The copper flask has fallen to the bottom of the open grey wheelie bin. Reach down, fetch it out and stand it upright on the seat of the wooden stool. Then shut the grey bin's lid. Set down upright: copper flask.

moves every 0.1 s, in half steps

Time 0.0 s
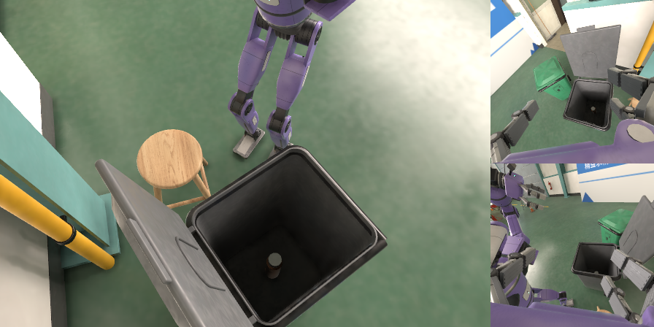C564 R447629441576546454436542436128e380675502 L553625405471561427414516548128e635642455

hold
L499502496
L497504482504498501500
L491512460507492504500e490496468
L484524433511488505500e483496445
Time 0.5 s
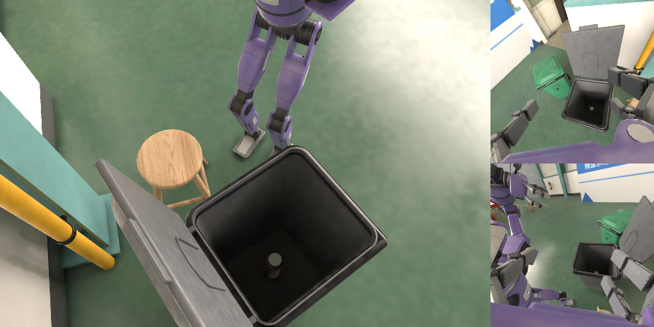C564 R448629441576546454436542436128e380675502 L552626399472563428412512545128e634641452

L476540410515484506500e477498429
L471556392516478509500e470504416
L464576379518474509500e463512406
L459598374519472506500e454522399
L457620375518470503500e450534400
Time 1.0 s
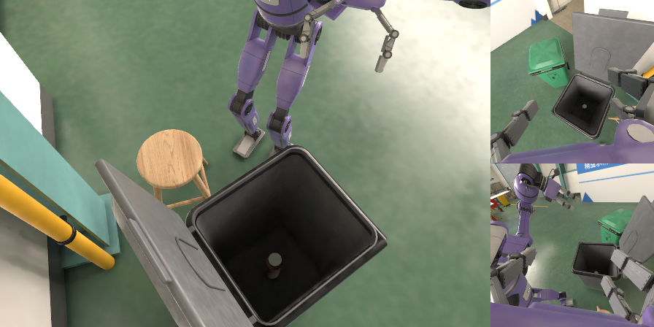C564 R447629441576547454436542436128e380675503 L543647368484575435403500525128e624643428

L457638383518468503500e449546404
L457646398514470502500e448554414
L459652417513472499500
L466646438509476498500
L472628454505480497500
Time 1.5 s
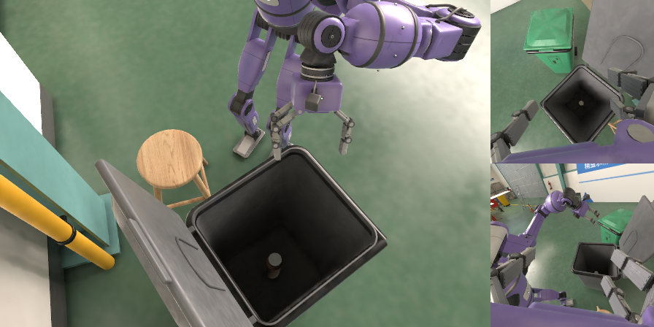C564 R447629441576547454436542436128e380675502 L532687344500583444400499498128e610659405

L477608471505484497500
L484580483502488499500
L490546491
L497518497500498500500
hold
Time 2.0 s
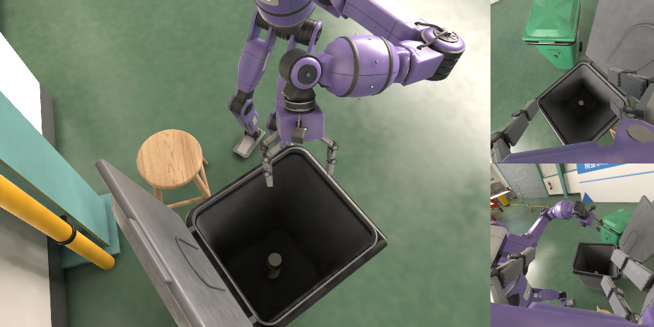C564 R447629441576546454436542436128e380675502 L529702341505584446400500490128e604667399

hold
hold
L500500500
R501506498 L500506500e499512498
R499514498 L500516500e497524495
R497522497e493516508 L498526499e498532493
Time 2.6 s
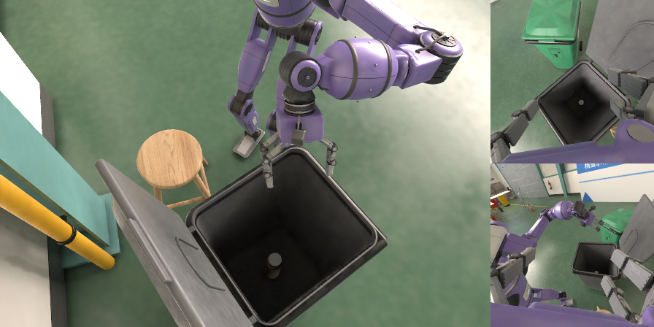C564 R447631441576546454436542436128e380677502 L529704341505584446400500491128e604670399

R499528498e492520512 L499528498500502500500e498536493
R500536500502500499500e492530506 L500536500e498544493
R500540500e493538502 L500542500500500500500e500548492
R500548500e492544506 L500548500e498550493
R500548500e491542508 L500548500e502548494
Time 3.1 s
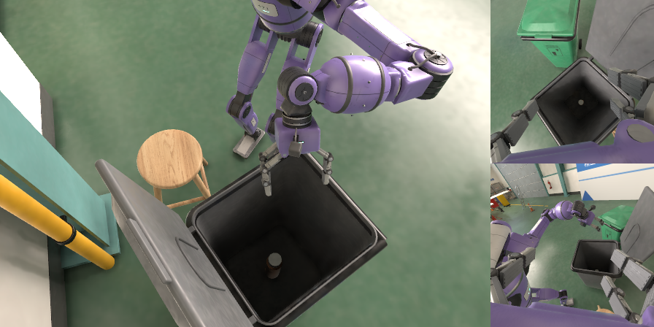C564 R447643440576547455436543436128e378686504 L529716341505584446400500491128e604682397

R499546502e493544504 L501548502e500550494
R501542502e493540502 L500542500e500548494
R502542501e494540500 L500540500e500546494
R500544500e496542501 L500542500e499546496
R500540500e496540501 L500540500e499540496
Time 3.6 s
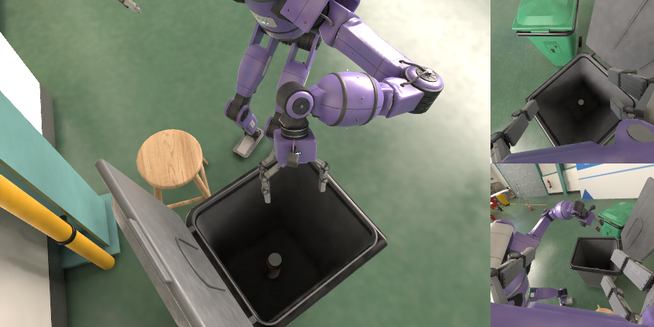C564 R447654440576547455436543436128e376697505 L529728341505584446400500491128e604696396

R500536500e496536499 L501536498e499538496
R500538500e496538501 L500538500e499540496
R500542500e495540503 L500542500e499542496
R500544500e495542503 L500544500e499544496
R500544500e496542501 L500544500e499544496
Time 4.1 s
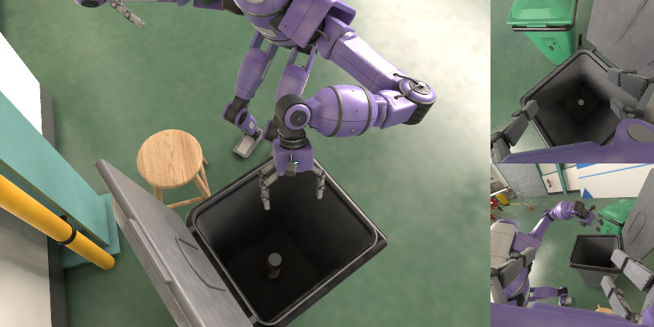C564 R447667440576546455436543436128e375708506 L529740341505584446400500491128e605707395

R500544500e496542501 L500544500e499542496
R500544500e495542503 L500544500e501542496
R500544500e495542503 L500544500e501542496
R500544500e496542501 L500544500e501542496
R500536500e496536499 L500538500e499536496
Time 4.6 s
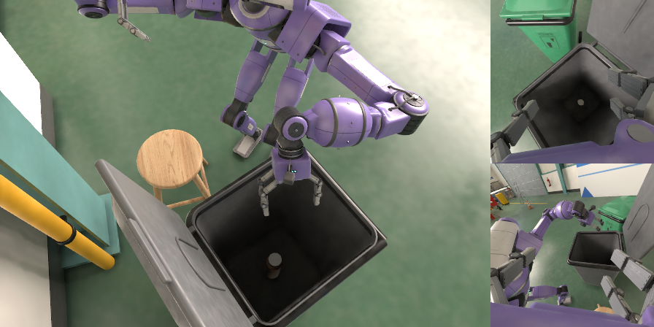C564 R447679440576547455436543436128e374720506 L529752341505584446400500491128e605719395

R500534500e496532501 L500534500e499532496
R500538500e496536501 L500538500e499534496
R500538500e496536499 L500538500e501534496
R500530500e496530499 L501530498e501528498
R500528500e496528501 L500530500e499526496
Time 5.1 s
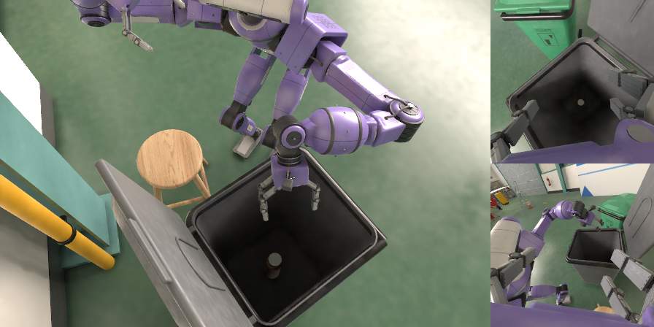C564 R447688440576546455436543436128e373729506 L529761341505584446400500491128e605727394

R500532500e496530501 L500532500e499530496
R500536500e494532500 L500534500e501532496
R500540500e494538500 L500540500e501534496
R500544500498500499500e494542500 L500542500e501536496
R499540502e494540500 L500540500e501536496
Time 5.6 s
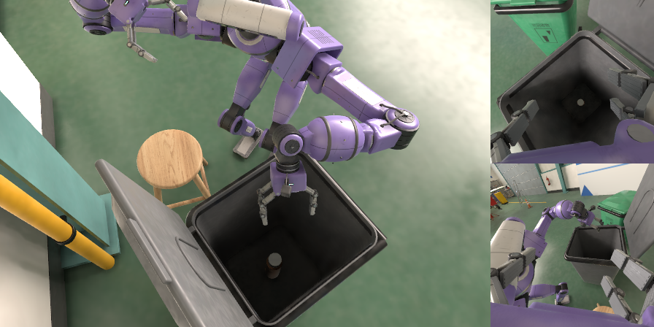C564 R447699440576546454436542436128e372739507 L529772341505584446400500491128e606737393

R501534502e494532498 L500534500e501534498
R501526502e497524497 L502524501e501528498
R501516502499500502500e498514499 L502516501e502518501
R501508502e498502506 Le501512498
Re500500508
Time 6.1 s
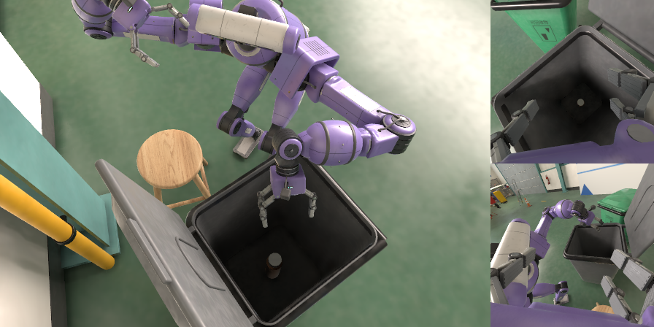C564 R447704441576547454436542436128e371744507 L529776341505584446400500491128e606743393

R500502500
L500504500500500500500
hold
hold
hold
L498508499
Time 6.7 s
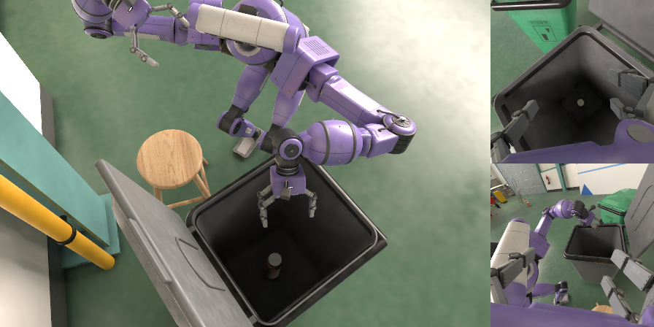C564 R447704441576547454436542436128e371744508 L529777341505584446400500491128e606743393

L495516494501498502500
L493526490505496506500e495510494
L491538487507494506500e495508494
R500500500 L488550484506492508500e494514492
L484562483508490509500e489524487
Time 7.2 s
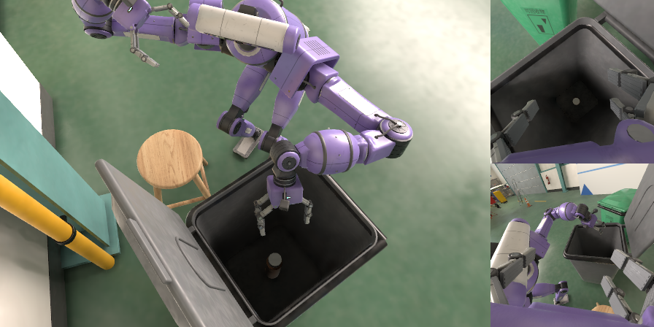C564 R447704441576547454436542436128e371744507 L526787338503587450401495485128e605746391

L480572482510490509500e489524487
L478584481509490511500e484530485
L478594481511488512500e484532485
L477606485512486510500e478534481
L474614488512486510500e478534483
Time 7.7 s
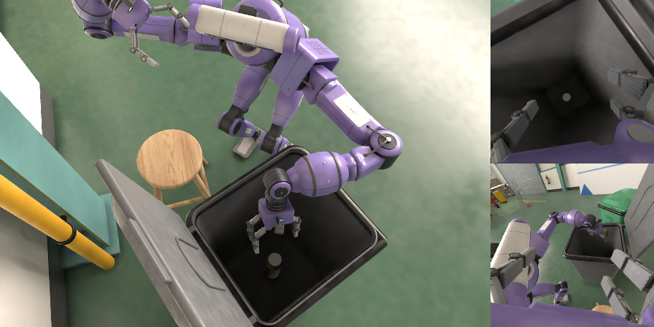C564 R447704441576547454436542436128e371744507 L520813333501592461404489473128e600755386

L474622495512486508500e474536482
L477628500510486507500e470534481
L477636506509488505500e466536480
L481636509510490503500e464536481
L485634516508490502500e461534483
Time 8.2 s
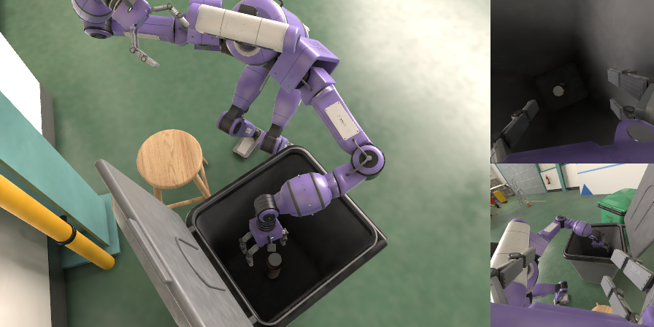C564 R447704441576547454436542436128e371744508 L514849334501596471409489460128e590765381

L489634522506490502500e461532483
L495630524504494499500e459530484
L503624526503496497500e456528485
L509614526501496496500e456524485
L516606525501498496500e458522488
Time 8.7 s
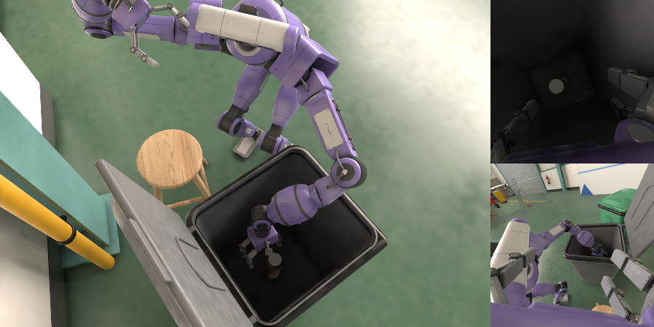C564 R447704441576547454436542436128e371744508 L515883340505596474411493454128e578774376

L521596521499502496500e458518488
L525584515497504495500e457516490
L527574514498504493500e459514490
L527562508498504493500e461510491
L530552504497506495500e465508492
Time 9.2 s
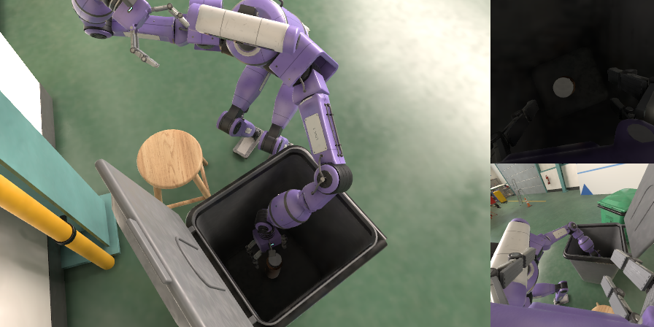C564 R447704441576547454436542436128e371744507 L522904344510595472409497458128e566778374

L527542500497506495500e468504495
L526534497497506495500e470504496
L524528495497506495500e474504497
L521520493497504495500e480502496
L516514494e484500497
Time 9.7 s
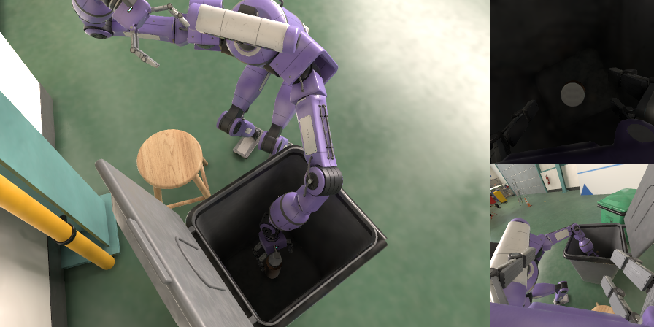C564 R447704441576547454436542436128e371744508 L528912343512594469408499462128e559779373

L511510497499502498500e488500499
L507504496e492500498
L504502499500502500500e496500499
hold
L500500500
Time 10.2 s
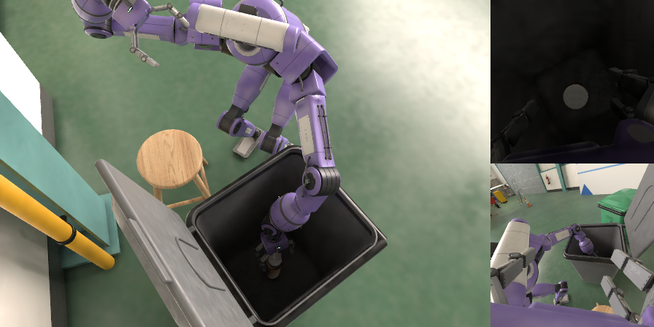C564 R447704441576547454436542436128e371744508 L530913342512594468407500464128e557779372

hold
L500502500500500500485
L499514502
L497534503500500500470
L494548505
L494550505500500500478
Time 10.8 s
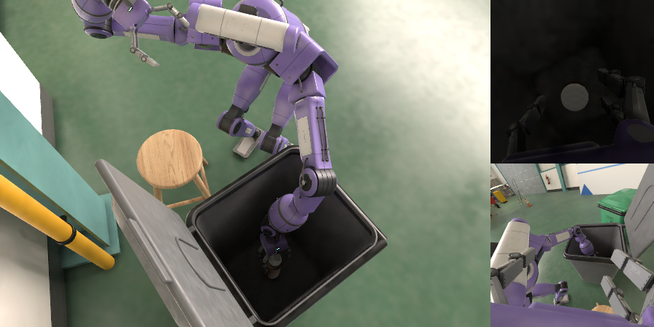C564 R447704441576547454436542436128e371744508 L529920343513594469407500463097e555785374

L495544503e478538512
L497536503e481530509
L499522502
hold
hold
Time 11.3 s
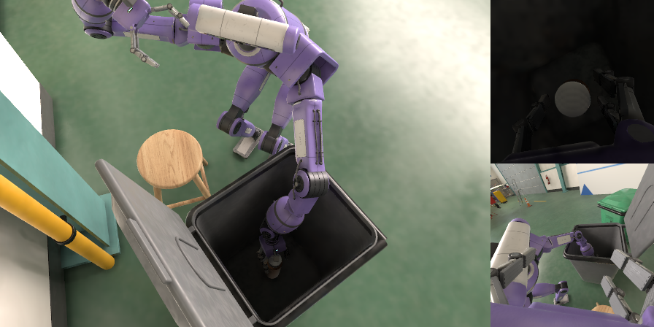C564 R447704441576547454436542436128e371744508 L528928343512594468407500463090e551792376

L498500499500500500460
L498500499500500500460
L499500502500500500460
hold
L500500500500500500460
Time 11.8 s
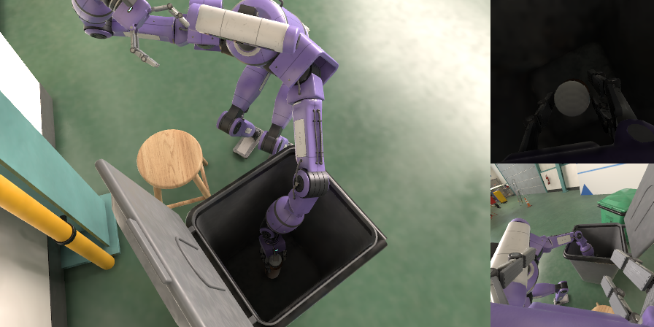C564 R447704441576547454436542436128e371744508 L528928343512594468407500463060e551792376

L500500500500500500460
L500500500500500500490
L500500500500500500490
L500500500500500500490
hold
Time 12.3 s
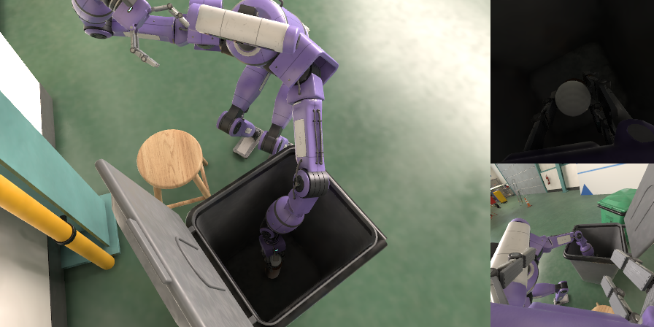C564 R447704441576547454436542436128e371744508 L528928343512594468407500463052e551792376

hold
hold
L500486500
L500470500
L499444496
L500424500e525434480
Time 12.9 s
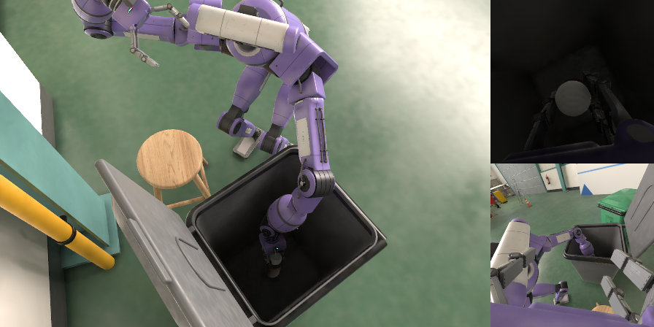C564 R447704441576547454436542436128e371744507 L528921343512594468407500463052e554787374

L500408500e528420481
L500400500e535418485
L502398499e538420490
L502398501e539422495
L500396500e539424501
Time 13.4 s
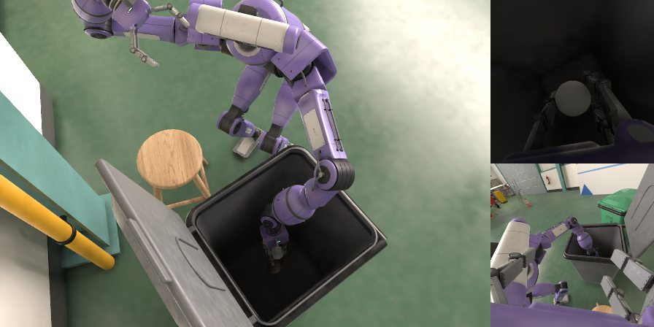C564 R447704441576547454436542436128e371744508 L528895343512594468407500464052e564765371

L500396500e540424505
L500398500e549436512
L502400501e557452520
L501396498e553452524
L501396498e547450524
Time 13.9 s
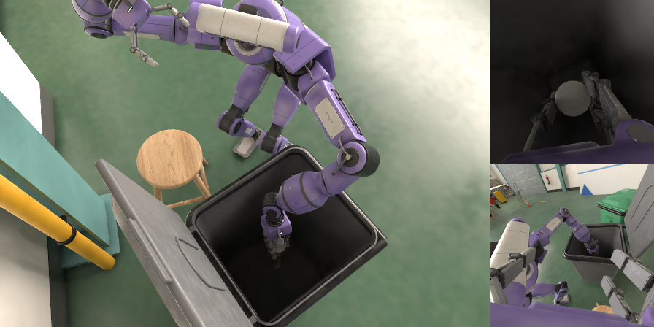C564 R448704441576547454436542436128e371744508 L528863343512594468407500464052e578747375

L500398500e539452522
L499398498e539452524
L500398500
L500396500
L500398500
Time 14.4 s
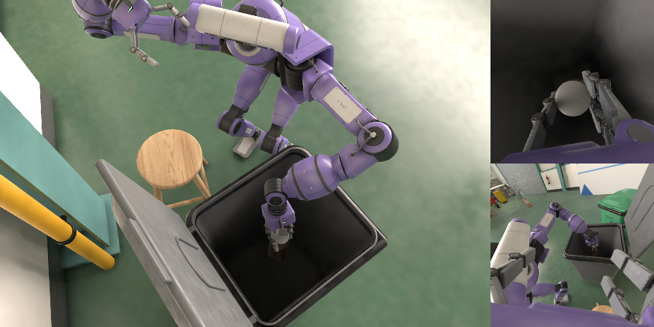C564 R448704441576547454436542436128e371744508 L528835343512594468407500464052e590736382

L499398498
L500398500
L500400500
L499414498e514480517
L499434498
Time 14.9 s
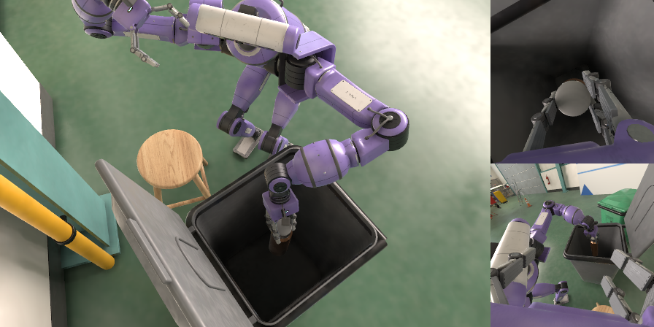C564 R447704441576547454436542436128e371744508 L528810343512594469407500463052e598731389

L499464498
L500490500
hold
hold
hold
R501494502 L500492500
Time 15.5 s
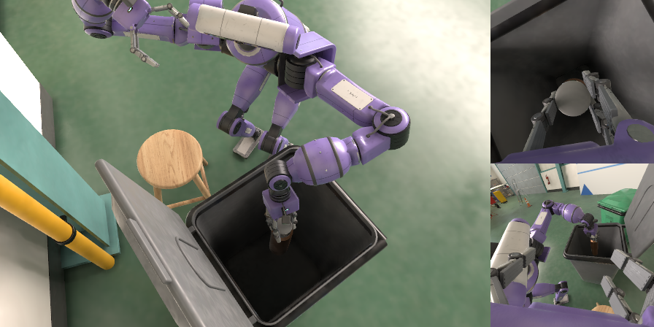C564 R447704441576547454436542436128e371744508 L528807343513594469407500463052e598730390

R501486502e502484507 L500482500e504494501
R501474502e504470514 L500472500e504486501
R501464504e506460516 L501464502498500499500e503474503
R501458502e506454514 L499456502e503466505
R500450500498500499500e507448510 L498448499e503466505
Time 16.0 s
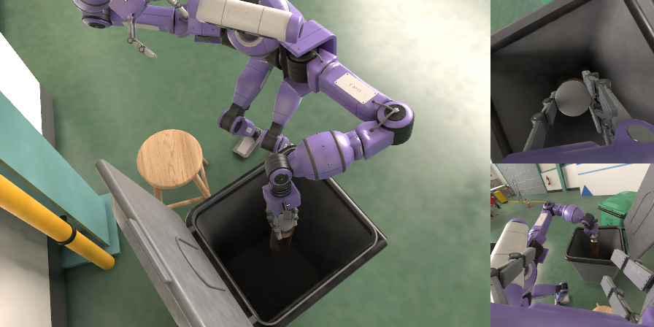C564 R448694442576547454436542436128e372735511 L528797343513594468407500463052e599725390

R500450500e506450508 L500450500e503470505
R501462502e504460507 L502462501e503472505
R500470500e504468507 L500468500e501474502
R498470499e504466507 L498468499e501472502
R500468500e505464506 L498466499499500502500e501468504
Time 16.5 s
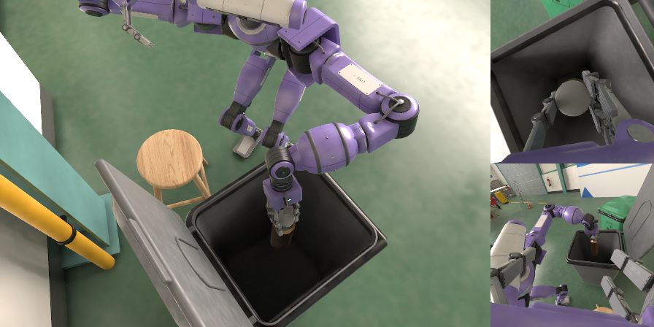C564 R448684442576546454436541435128e373724513 L528787343513594468407500463052e599717391

R502470501e503466505 L500466500e501472504
R500468500e503466503 L502466501e501474502
R498462499e505460504 L500462500e499470502
R498462499e505458506 L498460499e499468502
R500462500e505458506 L499458502e499468502
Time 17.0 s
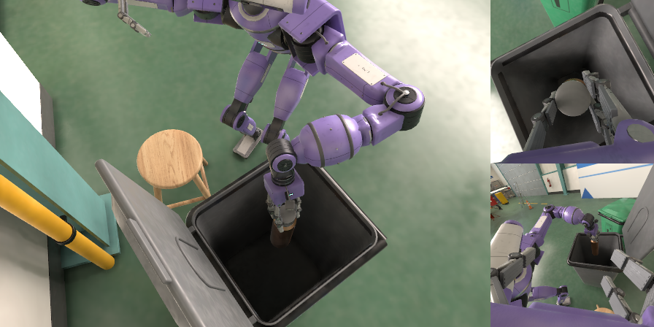C564 R448674442576546454436541435128e374714514 L528777343512594468407499463052e599709392

R500456500e503454503 L502456501e499466502
R500456500e504454501 L500456500e499466502
R500456500e504454501 L500456500e498468501
R498458499e503456503 L500456500e499468502
R500456500e504454501 L500454500e499468502
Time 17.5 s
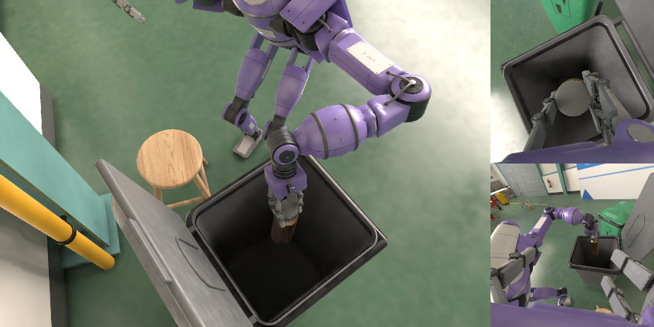C564 R448662442576546454436541435128e376701515 L528765343512594468407499463052e599699393

R500454500e504454501 L499452502e499470502
R500454500e504454501 L499454502e498472499
R498462499e503458503 L500460500e498474499
R499472498e502464509 L500470500e498476499
R499480498500500500500e502474507 L500482500501500498500e499492498
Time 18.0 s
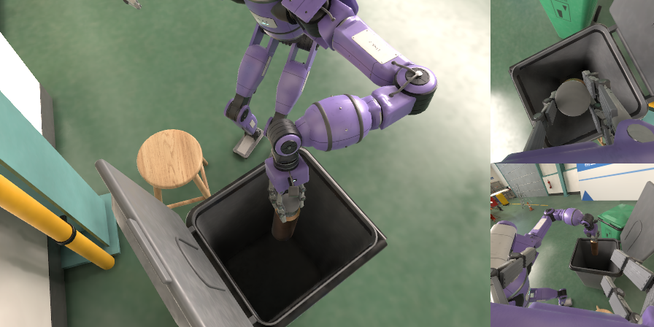C564 R448652441576546454436541435128e376690516 L528755343512594468407499463052e600692393

Le499506498
hold
hold
hold
hold
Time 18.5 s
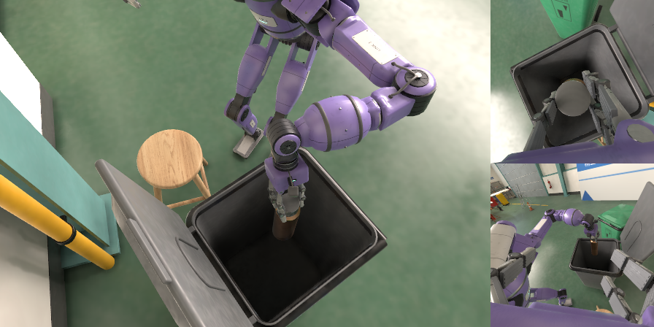C564 R447651441576546454436541435128e377689516 L528754343513594468407500463052e599693393

hold
L486476513
L471452527
L455434539500502500500
L444430548502504501500
